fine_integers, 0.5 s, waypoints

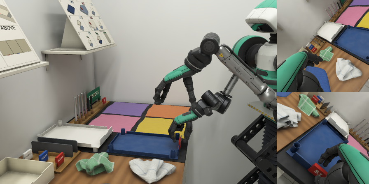R 464 26 48, 11 -2 -99, 97 -22 11, 29, tips 15 25 124, 24 68 126, 6 69 125, -10 41 66, -21 39 59. L 554 288 299, -1 -1 -100, -76 64 0, 96, tips 15 12 123, 21 -106 124, 4 -106 125, -13 -107 122, -28 -104 102. Base. Camera 788 1126 556, -12 -96 -25, -99 13 0
46411,2645,4843,23905,19010,1036,2878,1470,2483,12448,2361,6848,12574,632,6873,12542,-956,4061,6620,-2118,3919,5945,55439,28767,29893,13205,-28408,42,9600,1513,1200,12309,2107,-10568,12423,400,-10622,12529,-1251,-10688,12155,-2807,-10442,10219,0,0,0

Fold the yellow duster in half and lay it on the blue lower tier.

46996,782,11428,22905,20642,730,3496,1461,2124,12448,2363,7224,12575,633,7183,12543,-957,4062,6632,-2100,3928,5943,55439,28763,29893,13206,-28409,40,9600,1513,1200,12309,2107,-10568,12423,400,-10622,12529,-1251,-10688,12155,-2807,-10442,10219,0,1,-1
